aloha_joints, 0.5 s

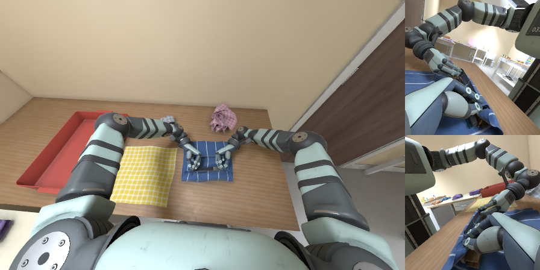R joints 83 18 41 64 -21 -86 -45, 363 -65 45, -93 0 -38, -3 100 6, 0, tips 12 33 105, 16 42 105, 5 41 106, -9 36 47. L joints 88 21 39 74 -7 -78 -53, 349 71 45, -93 -1 -37, -3 100 4, 0, tips 11 -33 105, 21 -39 104, 5 -41 106, -8 -36 47. Torso joints 717. Base. Head 5 55. Camera 128 6 639, 57 5 -82, 9 -100 0
[1.532, 0.360, 0.689, 1.284, -0.114, -1.362, -0.932, 0.00, 0.011, -0.033, 0.105, 0.021, -0.039, 0.104, 0.005, -0.041, 0.106, -0.008, -0.036, 0.047, 1.442, 0.310, 0.712, 1.115, -0.366, -1.493, -0.791, 0.00, 0.012, 0.033, 0.105, 0.016, 0.042, 0.105, 0.005, 0.041, 0.106, -0.009, 0.036, 0.047, 0.717, 0.000, 0.000, 0.000, 0.088, 0.961]

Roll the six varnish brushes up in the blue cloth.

[1.413, 0.342, 0.777, 1.135, -0.090, -1.512, -0.872, 0.00, 0.015, -0.056, 0.095, 0.017, -0.030, 0.100, 0.004, -0.029, 0.099, -0.008, -0.035, 0.048, 1.318, 0.286, 0.834, 0.958, -0.289, -1.644, -0.740, 0.00, 0.015, 0.056, 0.095, 0.016, 0.030, 0.100, 0.004, 0.029, 0.099, -0.009, 0.036, 0.047, 0.717, 0.000, 0.000, 0.000, 0.087, 0.961]
